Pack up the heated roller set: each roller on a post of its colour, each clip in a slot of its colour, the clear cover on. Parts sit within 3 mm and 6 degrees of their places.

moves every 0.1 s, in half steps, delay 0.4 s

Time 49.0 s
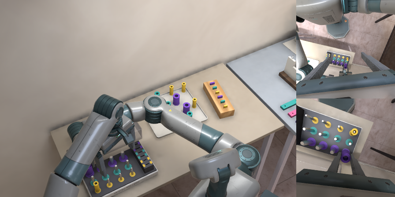C548 R416869478500600500420500440036e495806510 L463770423500600500435500424128e428734353

hold
hold
hold
R502456501
R507418506
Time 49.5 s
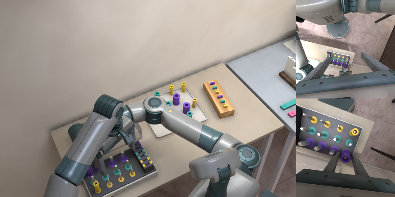C548 R416870478500600500420500440050e495806510 L463770423500600500435500424128e428734353

R527406530502498501500
R553430557500496500500
R575462586500494500500
R584484598500494500500
R587498603500494500500
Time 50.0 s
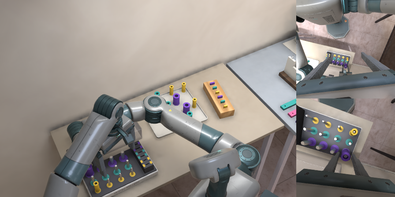C548 R416863478500600500420500440050e496800511 L463770423500600500435500424128e428734353

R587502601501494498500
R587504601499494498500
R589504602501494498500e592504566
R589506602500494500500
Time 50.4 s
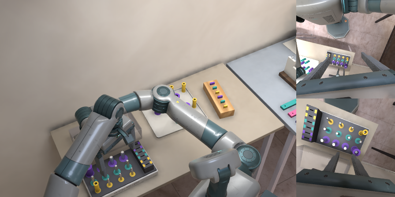C548 R426856490500600500422500438050e505798521 L463770423500600500435500424128e428734353

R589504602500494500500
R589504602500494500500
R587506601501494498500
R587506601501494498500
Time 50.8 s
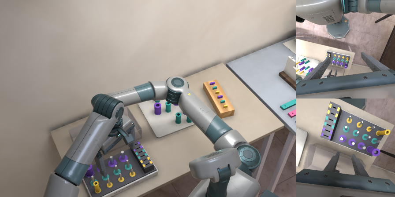C548 R443857510500600500424500434050e526800537 L463770423500600500435500424128e428734353

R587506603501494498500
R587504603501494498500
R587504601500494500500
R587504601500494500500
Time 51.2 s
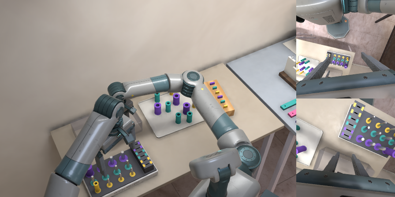C548 R458858528499600500427500432050e543802545 L463770424500600500435500424128e428734353

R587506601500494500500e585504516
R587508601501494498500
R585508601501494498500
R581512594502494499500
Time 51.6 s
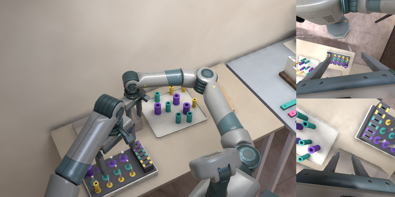C548 R472859546500600500430500429050e559804550 L463770424500600500435500424128e428734353

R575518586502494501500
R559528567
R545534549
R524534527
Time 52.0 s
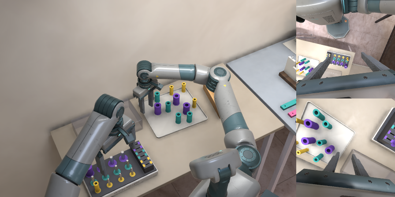C548 R485861562500600500432500427050e569804552 L463770424500600500435500424128e428735353

R512526511
R502516501
hold
hold
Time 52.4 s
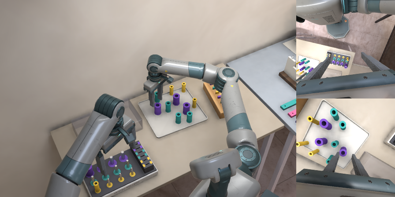C548 R497866575500600500434500425050e579808552 L463770424500600500435500424128e428735353

hold
hold
hold
hold
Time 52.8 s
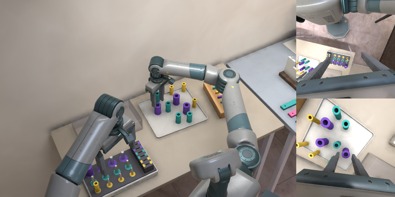C548 R498869576500600500434500425050e579809552 L463770424500600500435500424128e428735353

R497496495
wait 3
R499520498500498500500
R499540498
R501552496
